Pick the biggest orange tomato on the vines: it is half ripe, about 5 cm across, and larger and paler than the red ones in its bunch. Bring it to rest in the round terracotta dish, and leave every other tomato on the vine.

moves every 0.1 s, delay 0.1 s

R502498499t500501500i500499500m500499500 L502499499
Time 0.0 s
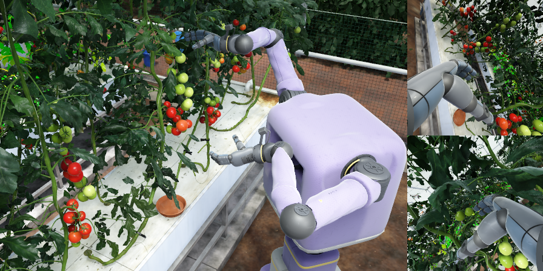C534 R485638618405512472471497596082t517489604i526592607m507592607e572655667 L514699529444510582575464555083t517511604i526408607m507408607e557692435

R507498495502500500500t500511501i500488500m500488500
R514498489504499499500
R522497483507499497500t500508501i500488500m500488500
R527497479511498495500t500505500i500496500m500496500
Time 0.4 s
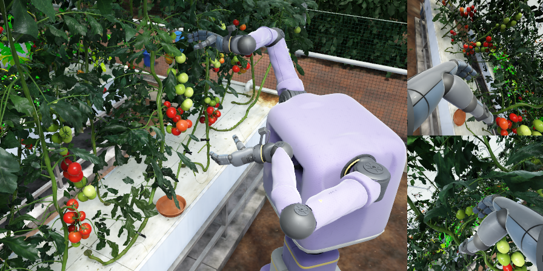C534 R489638615405515472470493595068t517498605i526582607m507582607e573654667 L514699529444510582575463555083t517511604i526408607m507408607e557692435

R527497479515498493500t500505501i500498500
R524496483516498493500t500513501i500494500m500497500
R521496487516497493500t500505501i500496500m500498500 L501499500
R518497490515497493500t500509500i500492500m500496500
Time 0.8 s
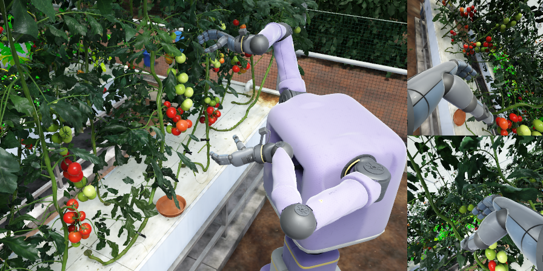C534 R499637607408530474466476591055t517506606i526577607m507577607e579647663 L514699529444510582575464555083t517511604i526408607m507408607e557692435

R515497492515497493500t500495499i500502500m500501500
R513497494516497493500i500502500m500502500
R512496495516497493500
R512496495516497494500
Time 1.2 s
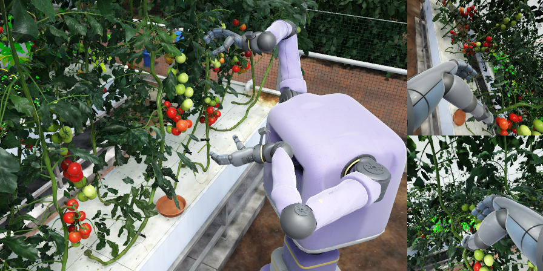C534 R505637605413545479459459582056t517505606i526577607m507577607e584644661 L514699529444510582575463555083t517511604i526408607m507408607e557692435

R511497496516497494500t500498500
R509497497516498493500
R508497497515498493500
R508498497515497493500
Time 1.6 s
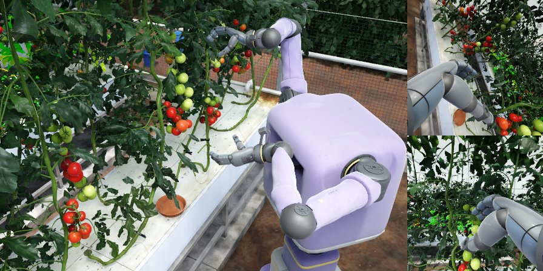C534 R509636603419558488451446569059t517502606i526578607m507578607e587642659 L514699529444510582575463555083t517511604i526408607m507408607e557692435

R507498498514498494500e500498498
R506498499511498496500e499498498
R504499500507499497500
hold
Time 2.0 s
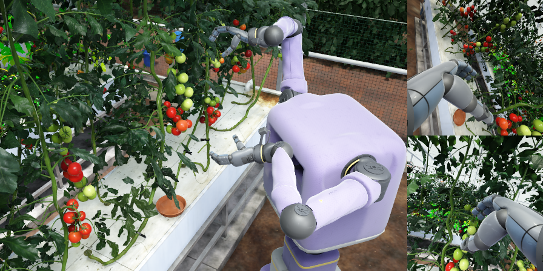C534 R511636603425566497444439556060t517502606i526578607m507578607e588641658 L514699529444510582575463555083t517511604i526408607m507408607e557692435

hold
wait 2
R502498499
R503497499
hold
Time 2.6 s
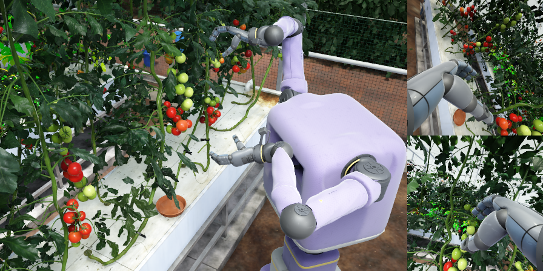C534 R511636603425566498444438555060t517502606i526578607m507578607e589641658 L514699529444510582575463555083t517511604i526408607m507408607e557692435

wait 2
R502500499
R502502499e501503499 L501502500e499509500
R501506500e503507498 L501506500e498518500
R501509500e504510498 L501510499e498522500
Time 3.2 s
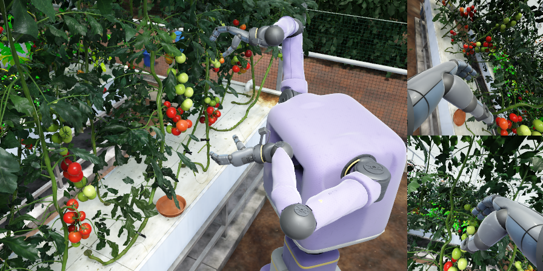C534 R512637603425566498444438555060t517502606i526578607m507578607e589641658 L514699529444510582575463555083t517511604i526408607m507408607e557693435

R501512499e503513498 L501513499e497524500
R501516499e503516498 L502516500e496527501
R502519500e502519498 L502519500e496530501
R502522500e501521499 L501522500e496531501
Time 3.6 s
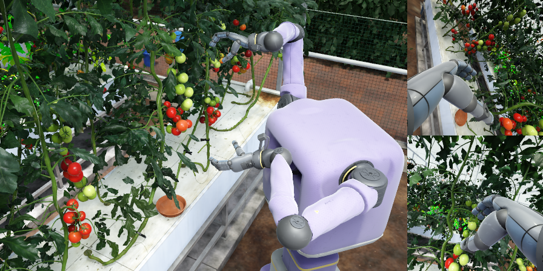C534 R511643603425566498444438555060t517502606i526578607m507578607e591647657 L514706529444510582575463555083t517511604i526408607m507408607e556704435

R501525499e501522500 L501526500e496533501
R501523499e500522499 L501524500e496532501
R501521499e500522499 L501521500e495529501
R502519500e499522499 L502519500e495526501
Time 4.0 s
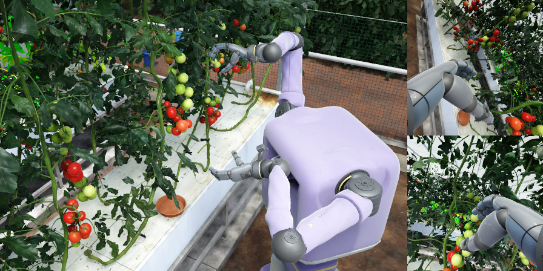C534 R511654603425566498444438555060t517502606i526578607m507578607e591657657 L514716529444510582575463555083t517511604i526408607m507408607e554718436

R502519500e499522500 L502519500e495526501
R501519500e498521500 L501519500e495526501
R501519499e498521499 L501519500e495525501
R501520499e498522499 L501519500e495524500
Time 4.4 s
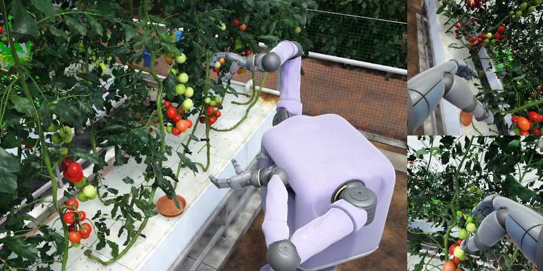C534 R511663603425566498444438555060t517502606i526578607m507578607e591666657 L514725529444510582575463555083t517511604i526408607m507408607e551729436

R501519499e498522499 L501519499e494524501
R501519500e498523500 L501520499e494525501
R502518500e498523500 L502519500e493526502
R502520500e497523500 L501520500e493529502
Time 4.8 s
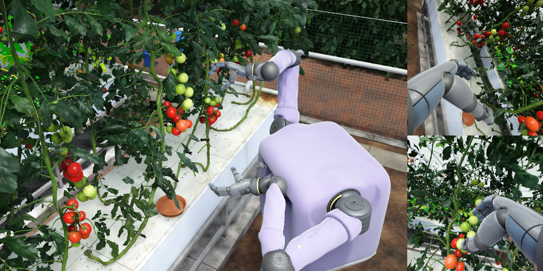C534 R511672603425566498444438555060t517502606i526578607m507578607e590676657 L513735529444510582575463555083t517511604i526408607m507408607e549740437

R501520499e497522500 L501520500e493530503
R501519499e497522499 L501519500e493530503
R501520500500500499500e497523500 L500522500500500499500e493532503
R502520500e497523500 L498523499500500498500e494531501
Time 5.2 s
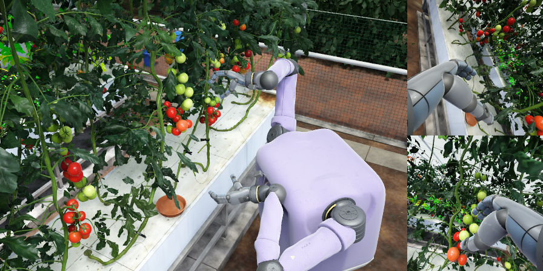C534 R510681603425566498444438555060t517502606i526578607m507578607e589686657 L513744529444510582575463555083t517511604i526408607m507408607e546753438

R501519499e496522500 L496523498501500498500e495527499
R502517499e496522499 L495523498e495525498
R502519499e496524500 L495526498501500498500e495527497
R501519500e496524500 L495526498e494527498
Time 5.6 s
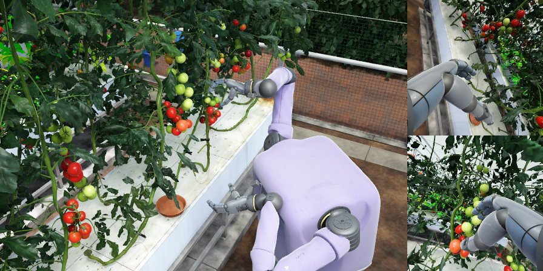C534 R510690603426567498444439555060t517502606i526578607m507578607e588696657 L511754529444510582574461555083t517511604i526408607m507408607e543765439

R501520500e496524500 L494526498500500498500e495528498
R502518500e496523500 L494525498500500498500e494527498
R502518499e495523499 L494526498501500498500e495527497
R501519499e495523499 L494527498501500498500e495527497
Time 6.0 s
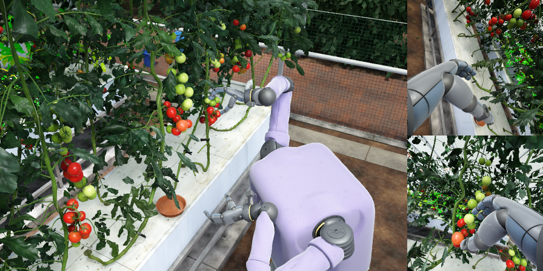C534 R510699603426567498444439555060t517502606i526578607m507578607e587707657 L508766528445512582573458555083t517511604i526408607m507408607e540777438

R501519499e495524500 L494527498501500497500e494528497
R502519500e495525500 L494527497501500497500e494528497
R502520500e495525500 L494528497501500498500e494529497
R502520500e494525500 L494528498501500498500e494529498
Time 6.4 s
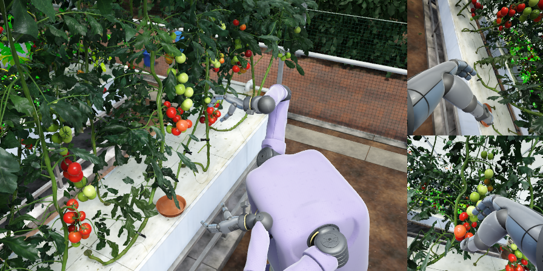C534 R510708603426567498444439555060t517502606i526578607m507578607e585718657 L505779527445513583571455554083t517511604i526408607m507408607e538789437

R502519500e494525500 L493528498500500497500e494529498
R502519500e494525500 L493529498500500497500e494529497
R502519499e494525499 L494528498501500497500e494529497
R503517499e495525499 L494526497501500498500e493528498
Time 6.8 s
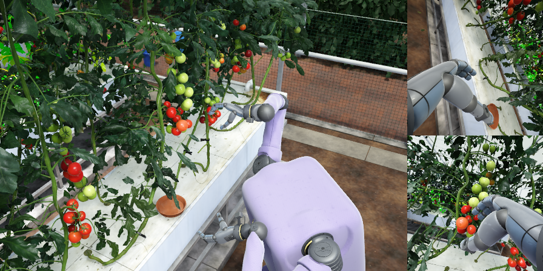C534 R510717603426567498444439555060t517502606i526578607m507578607e583730657 L502792526446515583569451554083t517511604i526408607m507408607e535801436

R503515500500500501500e494525498 L495523498501500498500e491526499
R503512500e495522498 L496518498501500498500e491522500
R503509500e497515499 L497513499e495516500
R504505500e499507499 L499508499500500499500e499510499
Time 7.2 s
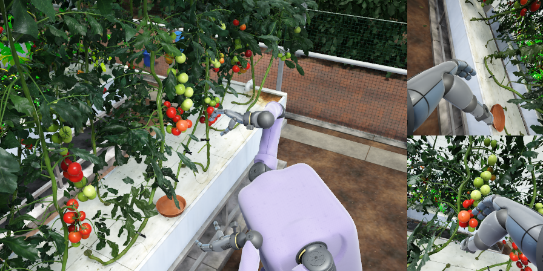C534 R511724603425566498444438555060t517502606i526578607m507578607e581741657 L499803525446515583567448553083t517511604i526408607m507408607e531812436

L501504500
R502500500
hold
L500500499
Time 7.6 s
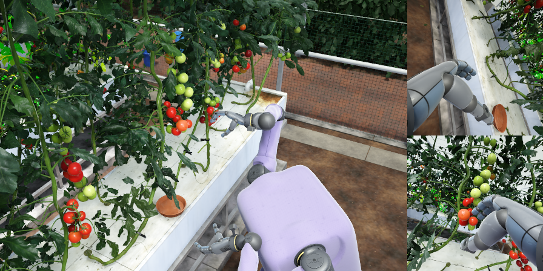C534 R512726603425566498444438555060t517502606i526578607m507578607e581743657 L498805525447516583567448553083t517511604i526408607m507408607e530815436

hold
hold
R499498499502500499500
R497497497505499496500
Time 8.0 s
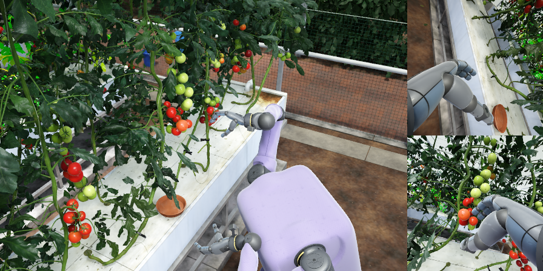C534 R512726603425566498444438555060t517502606i526578607m507578607e581743657 L498805525447516583567448553083t517511604i526408607m507408607e530815436

R494496495508498494500
R491495494511498492500
R488495494512498491500
R485494493513498490500e485483488
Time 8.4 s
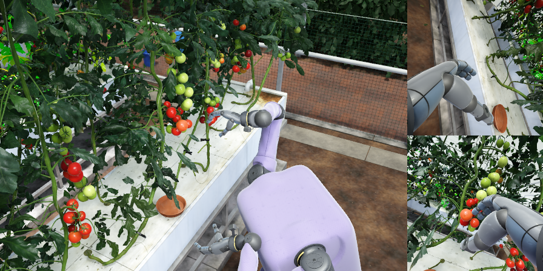C534 R508725601432574506436438545060t517502606i526578607m507578607e579739654 L498805525446516583567447553083t517511604i526408607m507408607e530815436

R484493493514497490500e477483489
R482494494514497490500e477483488
R482494495513498490500e478484487
R481494495513498490500e475486487
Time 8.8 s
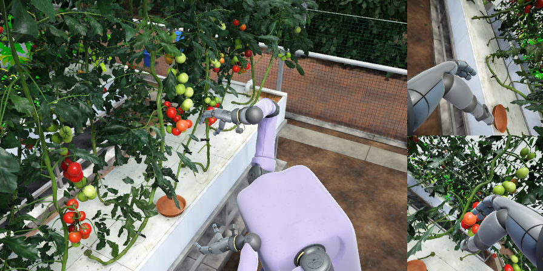C534 R501723599444581519425441530060t517502606i526578607m507578607e572732649 L498805525446516583567448553083t517511604i526408607m507408607e530815436

R479494495513497490500e476487486
R479495497513497490500e481487485
R480495498514498490500e479488485
R480496498514498490500e474491486
